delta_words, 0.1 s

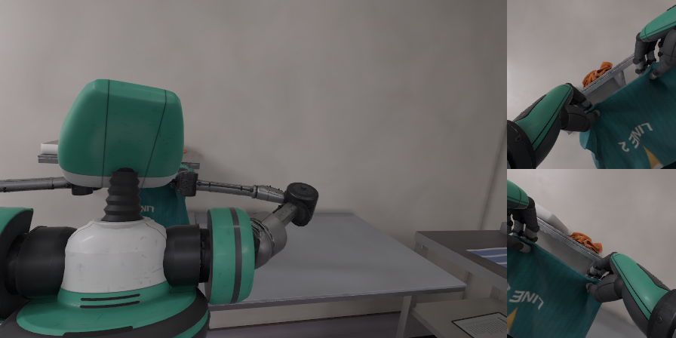R -270 266 970, -33 69 64, -20 -72 67, 2, tips 13 43 122, 25 58 126, 4 63 127, -12 57 120, -28 54 109. L -421 266 932, 4 68 73, 0 73 -68, 0, tips 23 -47 122, 15 -61 126, 3 -54 125, -12 -49 122, -28 -52 109. Base. Camera 1354, 2 19 98, 100 -9 0

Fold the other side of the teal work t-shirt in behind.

R right 0 tipaway 0 close 2t506527486i496481492m500486494r501499500l500500500 L right 0 tipaway 0t497476486i504523491m501508496r500500500l500499500
